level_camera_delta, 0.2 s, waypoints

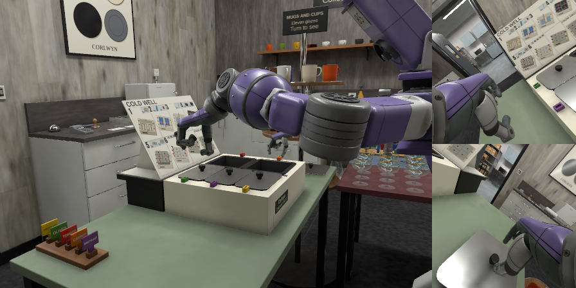R 298 357 1536, -16 99 6, -90 -17 40, 32, tips 15 14 124, 15 79 125, 6 43 74, -10 40 66. L -67 184 812, -15 99 8, 86 17 -48, 29, tips 16 -16 107, 16 -78 107, 6 -43 74, -10 -40 66. Base. Camera 426, 0 19 98, 100 2 0

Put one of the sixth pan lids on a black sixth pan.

R500500501501500500501t500500500i500500500m500500500r500500500 L500500500t500501500i500500500m500500499r500500500 B500500500
